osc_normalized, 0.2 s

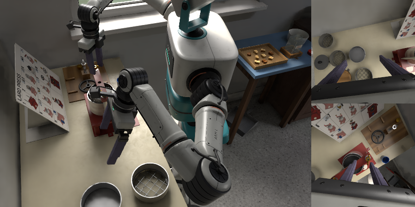R 444 -142 256, 0 0 -100, -46 -89 0, 52. L 369 309 312, 34 7 -94, 21 -98 0, 128. Base. Camera 284 798 997, -8 -69 -72, -100 8 4

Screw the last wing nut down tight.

[0.017, 0.104, 0.001, 0.000, 0.000, 0.000, 0.19, 0.000, 0.000, 0.000, 0.000, 0.000, 0.000, -1.00, 0.000, 0.000, 0.000]
